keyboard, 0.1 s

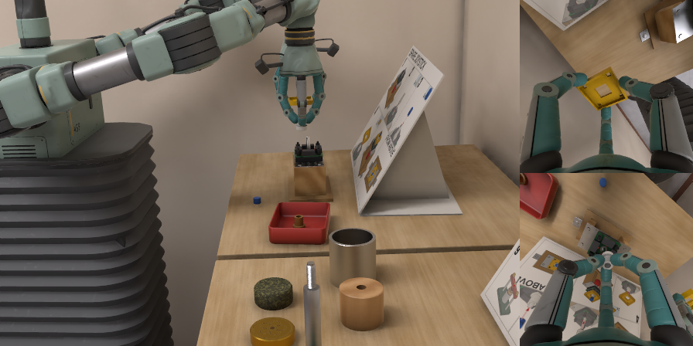R 70 310 1340, -1 100 0, 4 0 100, 10, tips 0 -11 146, 13 8 146, -11 6 146. L 79 310 1545, 0 100 0, -4 0 -100, 57, tips 0 29 146, 34 -20 147, -34 -21 147. Base. Camera 471, -2 30 95, 100 5 0

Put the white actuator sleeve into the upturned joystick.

R> w1 x10 L> x15
